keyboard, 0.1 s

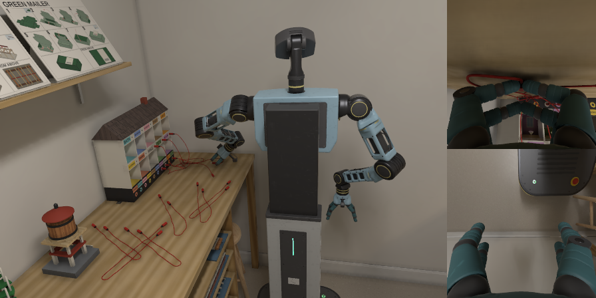R 512 1022 1561, 0 100 0, -96 0 27, 112, tips 19 -66 131, 19 66 131, -19 66 131, -19 -66 131. L -129 830 1925, -67 70 24, -33 1 -94, 2, tips 18 9 108, 19 -10 109, -19 -7 108, -19 6 108. Base. Camera 1681, -3 36 93, 100 8 0

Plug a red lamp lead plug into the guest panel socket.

L> r4 x2 index 0 1 0 middle 0 1 0
